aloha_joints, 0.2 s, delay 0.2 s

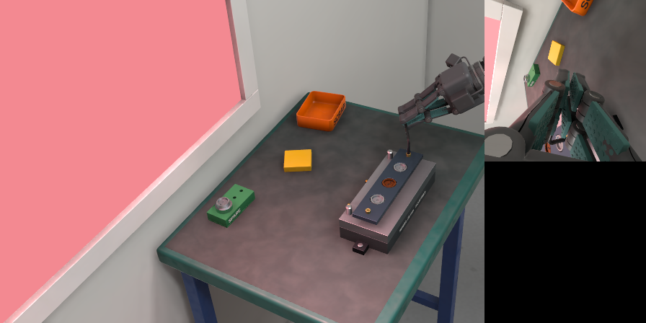R joints 115 63 70 121 74 30 -59, 764 -155 911, 65 57 -50, -38 -33 -86, 4. Torso joints 402. Camera 119 808 1746, 61 -48 -62, -69 -71 -13
[2.001, 1.093, 1.229, 2.119, 1.299, 0.525, -1.025, 0.04, 0.402]

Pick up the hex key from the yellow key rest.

[1.996, 1.094, 1.226, 2.122, 1.281, 0.522, -1.018, 0.00, 0.402]
